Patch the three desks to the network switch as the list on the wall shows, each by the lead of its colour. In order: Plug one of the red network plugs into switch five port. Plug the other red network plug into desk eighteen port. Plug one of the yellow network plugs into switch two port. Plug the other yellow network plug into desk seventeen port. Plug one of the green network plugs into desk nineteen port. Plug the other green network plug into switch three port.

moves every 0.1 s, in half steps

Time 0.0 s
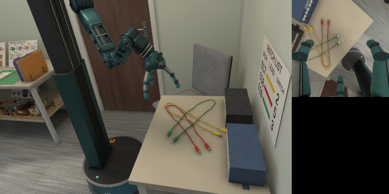C530 R498611458506599490402508517148t500416653i573542653m427542653e443590512

hold
R504500506498496500500t500506500i495497500m505497500
R512500514496490502500t500512500i490494500m510494500
R523502528492480502500t500511500i490494500m510494500
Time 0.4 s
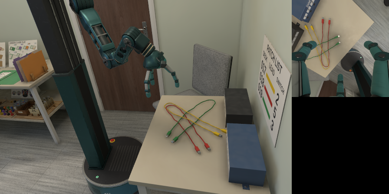C530 R499611459506599488401508512133t500425653i565537653m435537653e444590512

R533504543488470504500t500508500i491495500m509495500
R541504555486464504500t500506500i491495500m509495500
R547502563482458504500t500505500i491495500m509495500
R547500569482454502500t500506500i491495500m509495500
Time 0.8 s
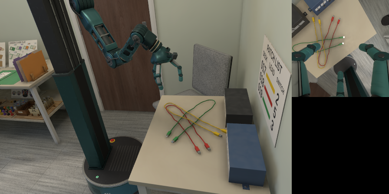C530 R508612471508597478402505483111t500434653i554531653m446531653e447592518

R547502573482452502500t500507500i491495500m509495500
R545500573482452502500t500508500i490494500m510494500
R543500575480452500500t500508500i490494500m510494500
R541498577482454498500t500508500i491495500m509495500
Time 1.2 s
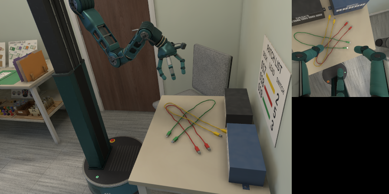C530 R518612486517593469414499450086t500443653i542524653m458524653e449595527

R539498579482454498500t500508500i496498500m504498500
R535498581482454498500t500508500i497498500m503498500
R532496583482454496500t500509500
R530496585482452496500t500508499i487492497m513492497
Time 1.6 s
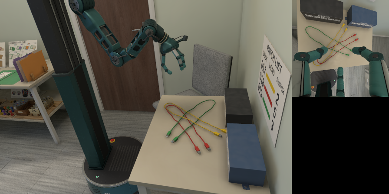C530 R526611504531588464435492424072t500454653i538522653m462522653e449597534

R526496587482452496500t500502500i499499500m501499500
R522494588484454494500t500501500i502501500m498501500
R520494590484454492500
R516492592484452492500
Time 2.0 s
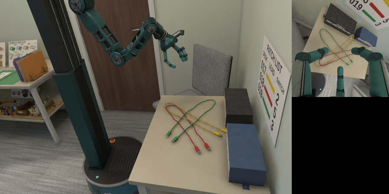C530 R531609523548581467464483408069t500456653i537521652m463521652e448600542

R512492594484452492500
R508492596484452490500
R504492596484452490500
R498492598486454490500
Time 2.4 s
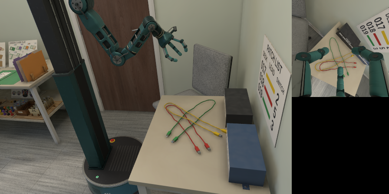C530 R533608541562575475492474404070t500456653i537521652m463521652e446602548

R494490598486454488500
R490490590488456488500
R491492576490462490500
R491494556494472494500
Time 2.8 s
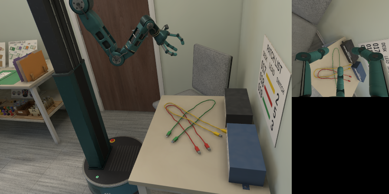C530 R532605562574567491522464409070t500456653i537522652m463521652e443603553

R493496538496482496500
R496498520498490498500
hold
hold
hold
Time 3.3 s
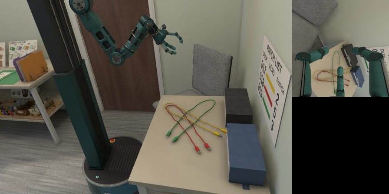C530 R531605566575566495527462411070t500456653i537522652m463521652e442603554

hold
hold
B500500495
B500500488
B500500479
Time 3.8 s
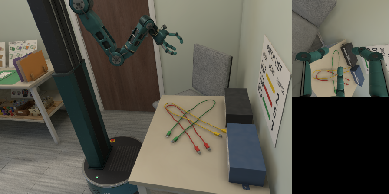C530 R531605563575566493525462411070t500456653i537522652m463521652e442603554

B500500471
B500500463
R500500498 B500500455
B500500448
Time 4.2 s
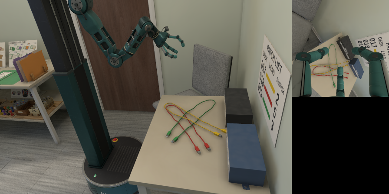C530 R531605546574566484514462408070t500456653i537522652m463521652e442603548

B500500442
B500500436
R500498498 B500500431
B500500426
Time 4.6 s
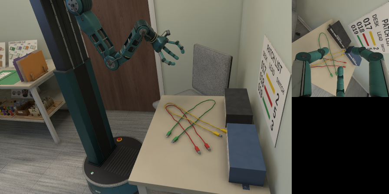C530 R527605524570566472499462407070t500456653i537522652m463521652e439603539

B500500423
R498500500 B500500420
B500500417
B500500415
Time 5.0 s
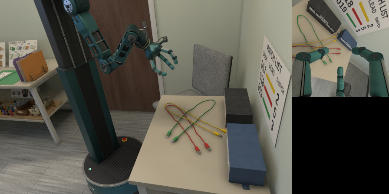C530 R513605489560566455475462411070t500456653i537522652m463521652e433603529

B500500414
B500500414
B500500415
R500500500 B500500417
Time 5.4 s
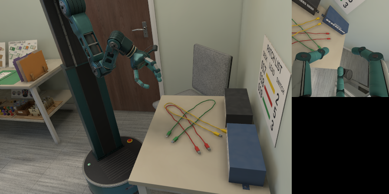C530 R492605461547566441453462420070t500456653i537522652m463521652e424603519

B500500419
B500500423
R500500500 B500500428
B500500432
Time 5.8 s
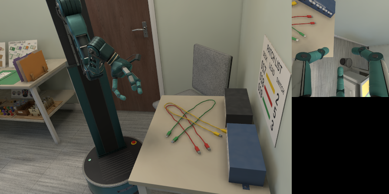C530 R467605441533566432437462432070t500456653i537522652m463521652e415603513

B500500438
B500500444
B500500451
R502500502 B500500458
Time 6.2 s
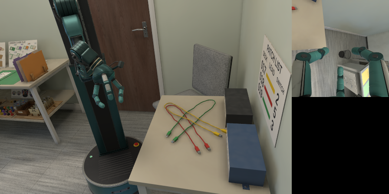C530 R448605431522566428427462443070t500456653i537522652m463521652e407603509

B500500465
B500500473
B500500481
R502500500 B500500490
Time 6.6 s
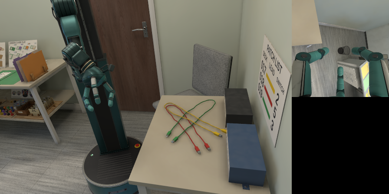C530 R438605427517566427423462449070t500456653i537522652m463521652e403603508

B501500499
B505500510
B511500522
R502500498 B518501534
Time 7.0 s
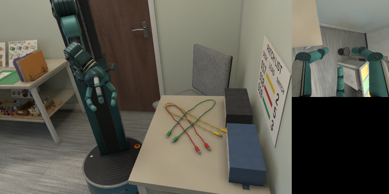C530 R444604426519566427425462446070t500456653i537522652m463521652e404603507

R504502496500500500500 B525501544
B530501553
B534502562
R502502500 B538502571
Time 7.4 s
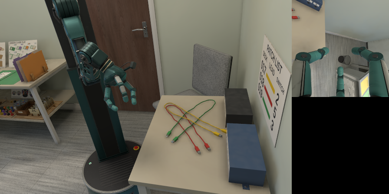C530 R468605424531566431435462434070t500456653i537522652m463521652e414603498

R504500502 B541503575
B543503578
B544503580
B544503579
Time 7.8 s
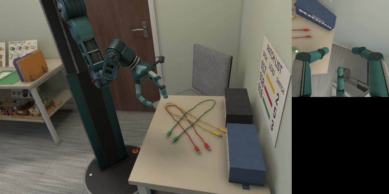C530 R502605427546566440451462421070t500456653i537522652m463521652e432603487

B544503579
B542503575
B538503569
B534502562
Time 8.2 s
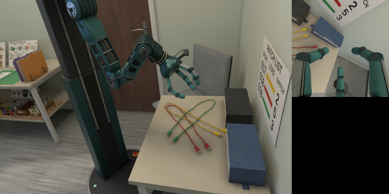C530 R532605438558566452470462412070t500456653i537522652m463521652e451603480

B530502553
R496498502 B525502544
R496498500 B519501533
B512501520
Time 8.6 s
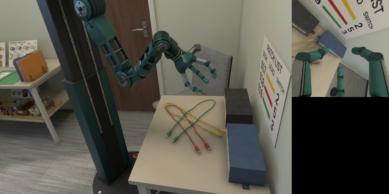C530 R547605446563566459480462410070t500456653i537522652m463521652e463603478

R496498500 B505501510
R496498500
hold
hold
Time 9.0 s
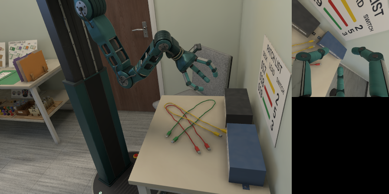C530 R548605446564566460481462409070t500456653i537522652m463521652e465603478

hold
R502502498
hold
hold
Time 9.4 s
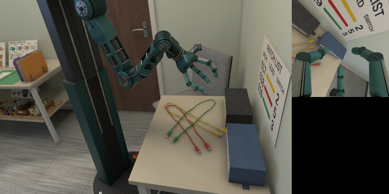C530 R548605446564566460481462409070t500456653i537522652m463521652e465603478

hold
B500500500
R500508500e500508500
R502520500e500520500
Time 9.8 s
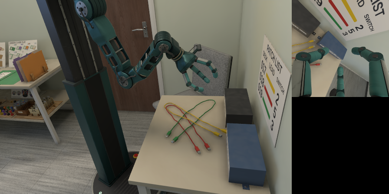C530 R548606446564566460481462409070t500456653i537522652m463521652e464604478

R500532500e500532500
R500540500e500540500
R500548500e496544502
R500550500e494544502
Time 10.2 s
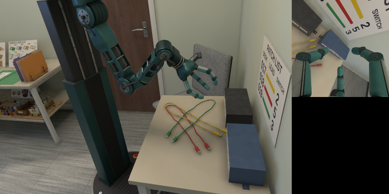C530 R548615446564566460481462409070t500456653i537522652m463521652e464612479

R500546500e496542502
R500542500e498542500
R500542500e500542500
R500542500e500542500
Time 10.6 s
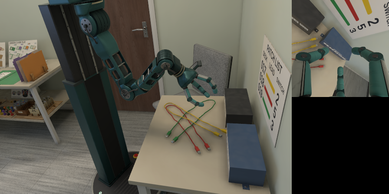C530 R548625446564566460481462409070t500456653i537522652m463521652e464621479

R500540500e500542500
R500542500e500542500
R500544500e500542500
R500540500e500542500
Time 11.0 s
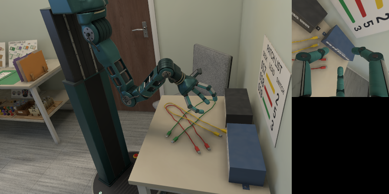C530 R548634446564566460481462409070t500456653i537522652m463521652e463630479

R500540500e500542500
R500540500e500542500
R500542500e500542500
R500540500e500542500
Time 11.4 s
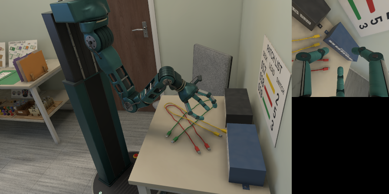C530 R548642446564566460481462409070t500456653i537522652m463521652e464639479

R500540500e500542500
R500540500e500542500
R500540500e500542500
R500538500e502540498
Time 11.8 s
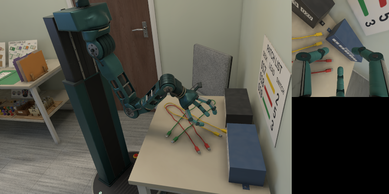C530 R548651446564566460481462409070t500456653i537522652m463521652e464647479

R500530500e506538496
R500518500e506528496
hold
hold
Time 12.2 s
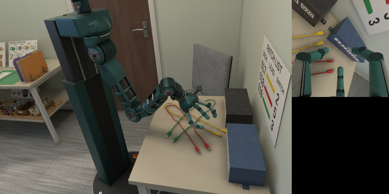C530 R548654446564565460481462409070t500456653i537522652m463521652e465653478

hold
hold
hold
R494506500500508500500t500504500i497498500m503498500
R486512498502516500500t500509500i492496500m508496500
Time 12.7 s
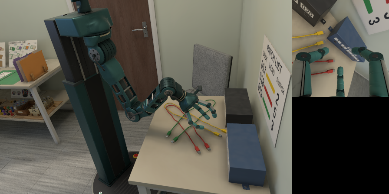C530 R548655446563566458480462410068t500457653i537521652m463521652e464653479

R476518498502526502500t500513500i490494500m510494500
R470520499502534502500t500513500i490494500m510494500
R464524499502544502500t500512500i490494500m510494500
R460526497504550502500t500506500i496498500m504498500
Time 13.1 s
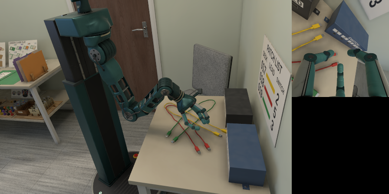C530 R541659445550567446459463417039t500473653i525514652m475514652e459656484

R460530495504552502500t500504500i496497500m504497500
R464530495504550502500t500503499i497498499m503498499
R474530498502544502500t500508497i491495496m509495496
R482526500502536502500t500501500i499500500m501499500
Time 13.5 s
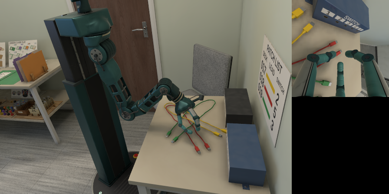C530 R533665444527570434432465435026t500480652i519511651m481511651e454657488

R490522500502526502500t500497501i501500501
R496518500502518502500
R500512500500510500500
R500508500500506500500
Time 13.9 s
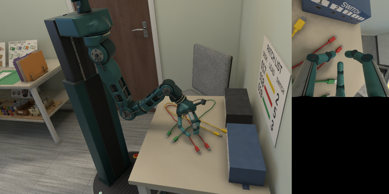C530 R532669444516570431424465446029t500477652i520511652m480512652e455657489

hold
hold
hold
R502504486
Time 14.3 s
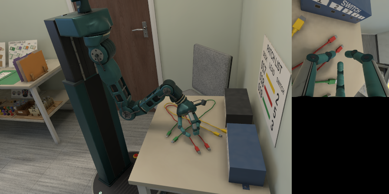C530 R532670444515571431423465447029t500477652i520511652m480512652e455657489

R504512474
R505520464
R505524462
R505532464
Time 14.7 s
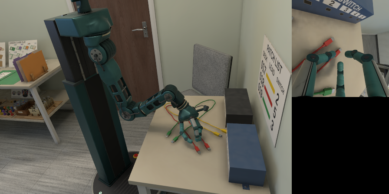C530 R532674436515571431423464447029t500477652i520511652m480512652e455657487

R503536472
R500532482
R500524492
R500516498
